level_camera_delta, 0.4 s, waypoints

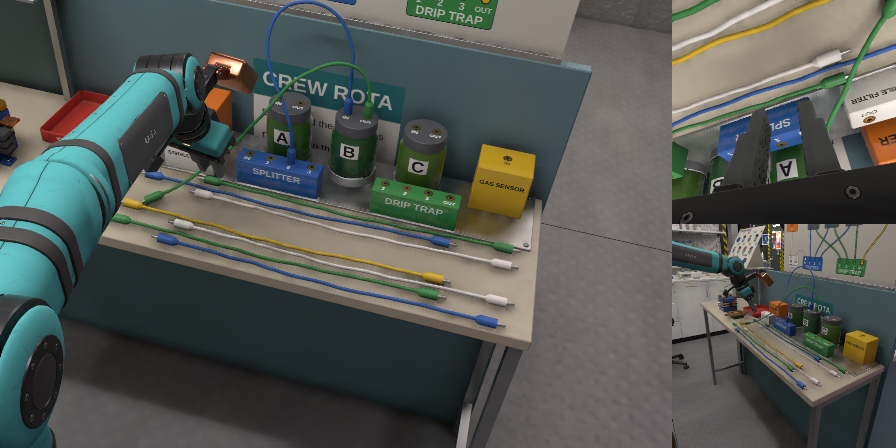R -155 731 943, 18 91 38, -90 0 43, 23. Camera 860, 5 67 74, 100 -7 0

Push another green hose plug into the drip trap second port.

R420540530480554516499
